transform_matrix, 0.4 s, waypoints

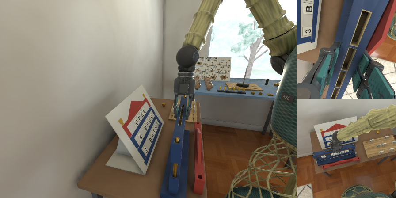R 606 39 222, 4 20 -98, -99 16 -1, 32. Camera 670 581 515, 13 -91 -39, -99 -13 -2
matrix: -0.153 -0.987 0.039 0.606 -0.967 0.158 0.200 0.039 -0.204 -0.007 -0.979 0.222; gripper: 0.032

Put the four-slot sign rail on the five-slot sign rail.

matrix: -0.153 -0.988 0.022 0.604 -0.969 0.154 0.193 0.038 -0.195 0.008 -0.981 0.165; gripper: 0.000
